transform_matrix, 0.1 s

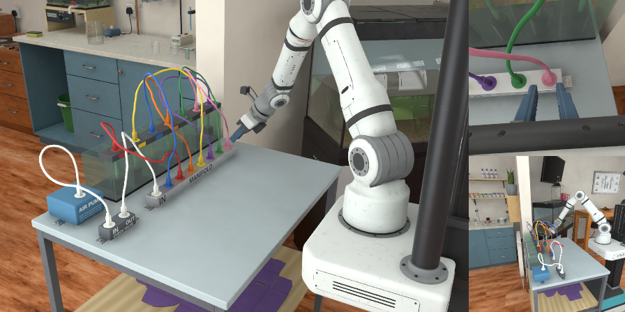R 644 -288 76, 63 0 -77, 1 -100 0, 26. Camera -60 984 671, 44 -79 -42, -87 -50 2
matrix: 0.774 0.005 0.633 0.644 0.005 -1.000 0.002 -0.288 0.633 0.002 -0.774 0.076; gripper: 0.026

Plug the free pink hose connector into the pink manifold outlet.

matrix: 0.805 0.011 0.593 0.607 0.005 -1.000 0.012 -0.271 0.593 -0.006 -0.805 0.112; gripper: 0.060
